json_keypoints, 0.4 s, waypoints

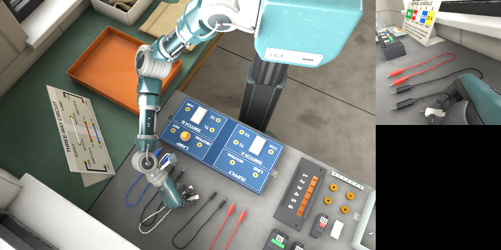R 404 -188 12, -21 61 -76, 94 34 2, 1, tips 18 34 123, 16 56 124, 7 45 63, -10 41 57, -22 41 51. Base. Camera 634 -103 1113, -41 -13 -90, -21 98 -5
{"arm": {"points": [428.9, -261.4, 103.9, 394.3, -191.4, 12.2, 414.1, -184.2, 12.6], "thumb": [17.7, 34.3, 123.5], "index": [16.1, 56.1, 124.5], "middle": [6.5, 44.7, 63.2], "ring": [-9.6, 41.4, 56.8], "little": [-21.6, 40.9, 51.2]}, "base": [0.0, 0.0, 0.000]}

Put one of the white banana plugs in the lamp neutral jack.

{"arm": {"points": [428.4, -261.9, 116.7, 394.3, -191.7, 24.9, 413.1, -184.9, 25.4], "thumb": [16.6, 45.2, 119.6], "index": [18.1, 45.2, 120.6], "middle": [6.5, 44.8, 62.8], "ring": [-10.2, 43.9, 55.2], "little": [-21.4, 41.5, 50.6]}, "base": [-0.1, 0.1, 0.000]}
